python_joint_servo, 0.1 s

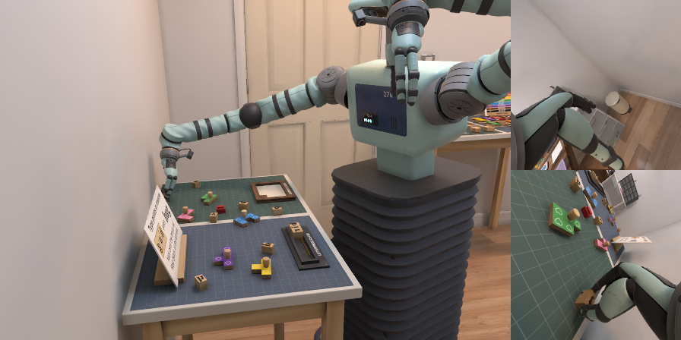R joints 56 51 -32 37 127 -82 -82, 622 -418 25, 31 -6 -95, 21 98 0, 15, tips 13 18 105, 13 55 106, 6 36 62. L joints 139 93 -99 116 135 -131 140, 435 351 407, 0 1 -100, -64 -77 -1, 81, tips 13 10 103, 18 -89 104, 3 -90 105. Torso joints 230. Base. Camera 954 801 497, -46 -83 -31, -87 49 -4
right.servo_j([0.980, 0.898, -0.563, 0.644, 2.216, -1.425, -1.427])
right.gripper.move(0.015)
right.move_thumb(0.013, 0.018, 0.105)
right.move_index(0.013, 0.055, 0.106)
right.move_middle(0.006, 0.036, 0.062)
left.servo_j([2.418, 1.623, -1.726, 2.024, 2.352, -2.294, 2.436])
left.gripper.move(0.081)
left.move_thumb(0.013, 0.010, 0.103)
left.move_index(0.018, -0.089, 0.104)
left.move_middle(0.003, -0.090, 0.105)
torso.move(0.230)
base.move(0.000, 0.000, 0.000)

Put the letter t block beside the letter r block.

right.servo_j([0.980, 0.899, -0.564, 0.645, 2.215, -1.425, -1.425])
right.gripper.move(0.000)
right.move_thumb(0.014, 0.031, 0.102)
right.move_index(0.015, 0.043, 0.102)
right.move_middle(0.006, 0.036, 0.060)
